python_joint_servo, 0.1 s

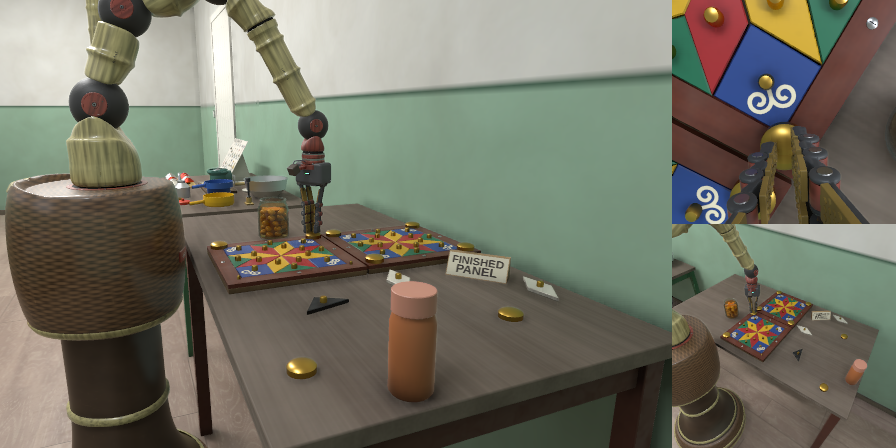R joints -12 20 38 93 0 29 -39, 539 110 56, -1 0 -100, -78 63 1, 13. Torso joints 314. Base. Camera 524 -1207 371, 6 97 -23, 100 -6 0
arm.servo_j([-0.212, 0.350, 0.669, 1.630, -0.003, 0.502, -0.677])
arm.gripper.move(0.013)
torso.move(0.314)
base.move(0.000, 0.000, 0.000)

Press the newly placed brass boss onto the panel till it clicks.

arm.servo_j([-0.212, 0.316, 0.663, 1.651, -0.003, 0.512, -0.676])
